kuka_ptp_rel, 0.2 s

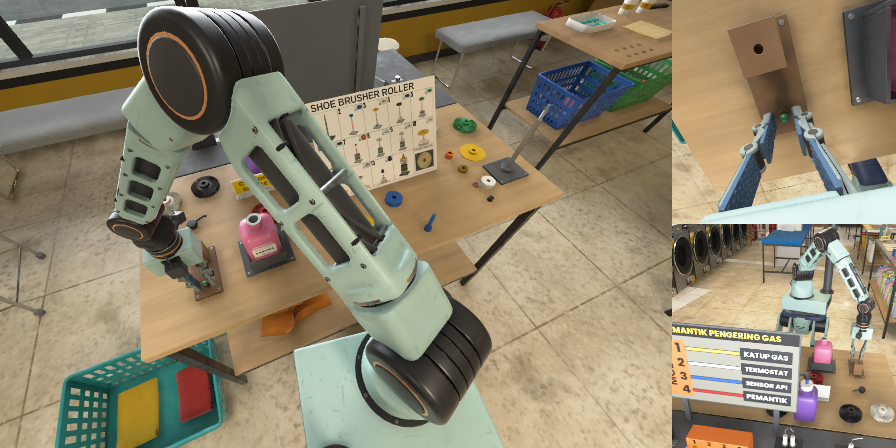R joints -32 47 24 102 -30 38 64, 352 380 839, 1 -1 -100, 16 -99 1, 26. Torso joints 377. Camera -10 118 1503, 56 -14 -82, -23 -97 0

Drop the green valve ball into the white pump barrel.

PTP_REL {A1 0.02, A2 0.01, A3 0.03, A4 0.00, A5 -0.06, A6 0.00, A7 -0.13}
GRIP(10.9)
